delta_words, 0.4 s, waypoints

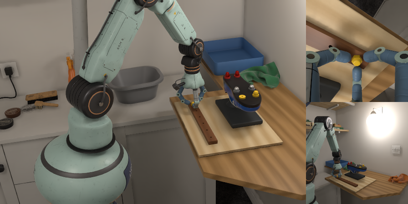R 109 763 1414, 0 100 0, -16 0 99, 26, tips 0 -20 132, 18 10 133, -18 11 133. Base. Camera 1690, -3 46 89, 100 7 0

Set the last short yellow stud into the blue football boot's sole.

R down 3 tipaway 0 close 6t500505500i496498500m504497500 B499500500
